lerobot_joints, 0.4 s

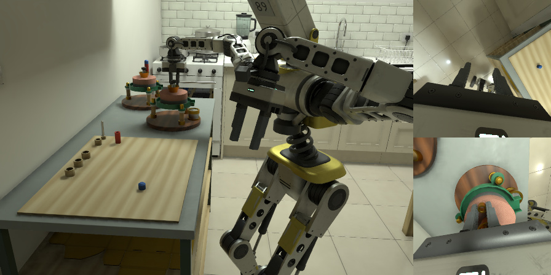R joints 58 116 -67 70 -75 88 81, 155 -712 174, 0 0 -100, -83 56 0, 19. L joints 132 65 -103 118 102 -97 -116, 398 281 294, 30 6 -95, 21 -98 0, 50. Torso joints 386. Base. Camera 797 861 575, -43 -82 -37, -89 46 2
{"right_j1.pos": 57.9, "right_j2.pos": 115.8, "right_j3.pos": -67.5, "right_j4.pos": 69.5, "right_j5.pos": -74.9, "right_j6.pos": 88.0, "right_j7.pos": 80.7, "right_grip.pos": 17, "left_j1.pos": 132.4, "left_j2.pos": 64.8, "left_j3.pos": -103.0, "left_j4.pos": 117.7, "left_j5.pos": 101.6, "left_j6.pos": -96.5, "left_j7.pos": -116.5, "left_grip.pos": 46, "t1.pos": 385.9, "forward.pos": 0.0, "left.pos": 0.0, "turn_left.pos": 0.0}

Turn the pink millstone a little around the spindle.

{"right_j1.pos": 58.0, "right_j2.pos": 116.5, "right_j3.pos": -68.0, "right_j4.pos": 70.2, "right_j5.pos": -74.5, "right_j6.pos": 88.2, "right_j7.pos": 81.7, "right_grip.pos": 0, "left_j1.pos": 132.4, "left_j2.pos": 64.9, "left_j3.pos": -103.0, "left_j4.pos": 117.9, "left_j5.pos": 101.6, "left_j6.pos": -96.6, "left_j7.pos": -116.5, "left_grip.pos": 46, "t1.pos": 385.9, "forward.pos": 0.0, "left.pos": 0.1, "turn_left.pos": 0.0}
